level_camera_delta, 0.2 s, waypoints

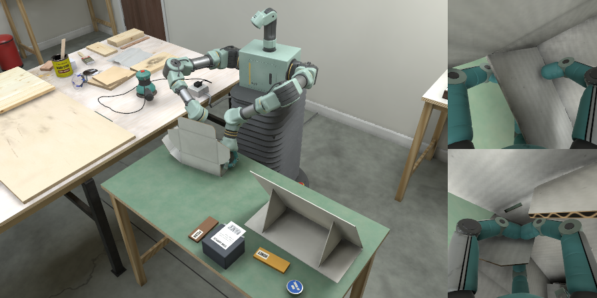R -216 1222 1486, -22 95 -23, 98 21 -5, 0, tips 0 -8 128, 5 1 127, -11 -1 138. L -54 1208 1396, -23 88 -42, -88 -1 47, 40, tips 0 35 131, 21 -14 131, -20 -15 130. Base. Camera 1236, -3 62 79, 100 4 0

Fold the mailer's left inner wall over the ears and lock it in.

R498509502502501500513t500513492i484492484m535487463 L506517500501502494486t500493500i500502499m499503500 B500500500
